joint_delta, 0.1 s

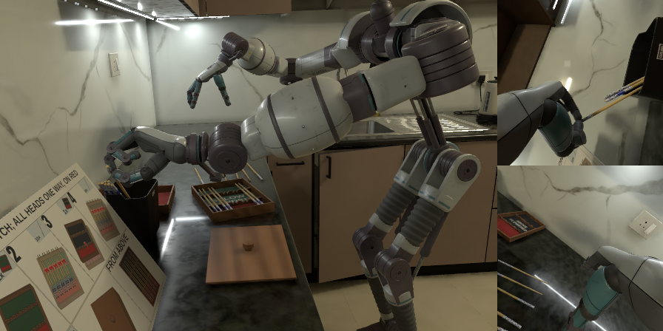R joints 74 65 -40 121 -124 82 -135, 676 -332 1067, 0 0 -100, 100 0 0, 119, tips 21 -14 152, 30 130 154, 6 130 154. L joints 109 62 -107 81 -65 -25 116, 961 497 1042, 86 27 -43, -50 61 -61, 0, tips 24 -48 133, 27 -68 136, 9 -55 81. Torso joints 470. Base. Camera 814 1361 1284, -16 -95 -28, -98 18 -4

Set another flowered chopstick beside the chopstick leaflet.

Ri500500500m500500500 L502501502499506503493500t500497499i501503499m500500500 B500500500
